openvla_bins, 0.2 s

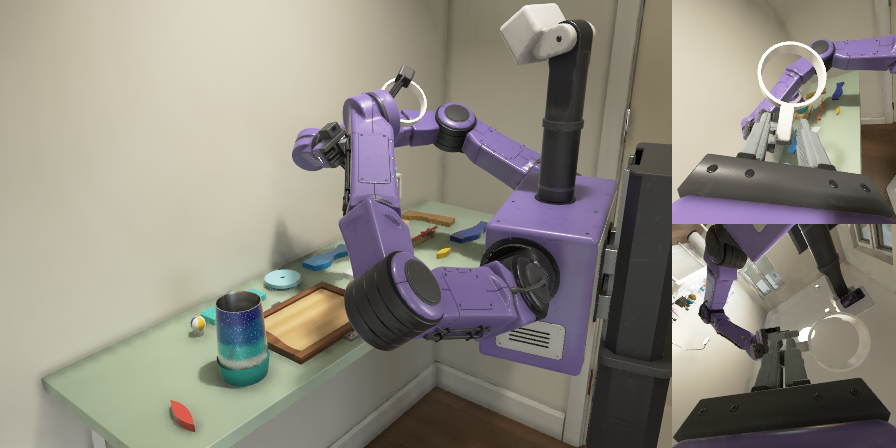R 58 -159 1195, 53 1 -85, 65 -65 40, 10. L 76 -182 1150, 11 -12 99, 70 72 0, 38. Base. Camera 659, -3 -93 -36

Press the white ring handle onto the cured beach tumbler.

128 128 128 128 128 128 0 128 128 128 127 129 127 0 128 128 128
